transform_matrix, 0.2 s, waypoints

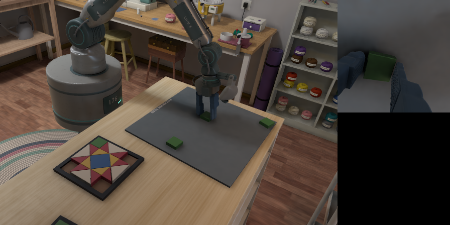R 646 -8 31, 20 -5 -98, 96 -20 21, 47. Base. Camera 874 -935 676, -34 75 -57, 89 45 6
matrix: 0.208 0.957 0.203 0.646 0.978 -0.203 -0.046 -0.008 -0.003 0.209 -0.978 0.031; gripper: 0.047
base: 0.000 0.000 0.000

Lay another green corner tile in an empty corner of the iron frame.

matrix: 0.208 0.957 0.204 0.646 0.978 -0.203 -0.046 -0.008 -0.003 0.209 -0.978 0.031; gripper: 0.038
